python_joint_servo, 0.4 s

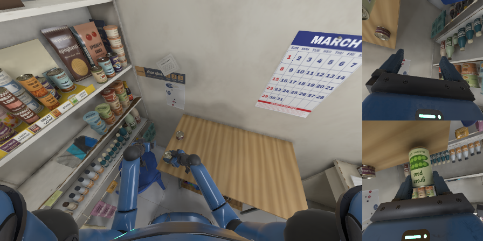R joints -27 -3 99 30 -52 -40, 476 84 87, 43 66 -62, -84 54 0, 52. L joints 1 -8 120 3 -68 -3, 532 218 158, 70 -2 -72, 3 100 0, 93. Torso joints 753. Base. Head 0 49. Camera 109 0 856, 66 0 -75, 0 -100 0
right.servo_j([-0.468, -0.056, 1.720, 0.528, -0.903, -0.693])
right.gripper.move(0.052)
left.servo_j([0.026, -0.134, 2.094, 0.044, -1.188, -0.056])
left.gripper.move(0.093)
torso.move(0.753)
base.move(0.000, 0.000, 0.000)
head.move(0.001, 0.851)

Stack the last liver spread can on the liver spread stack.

right.servo_j([-0.403, -0.001, 1.910, 0.441, -1.107, -0.544])
right.gripper.move(0.043)
left.servo_j([-0.073, -0.109, 2.043, -0.031, -1.161, 0.042])
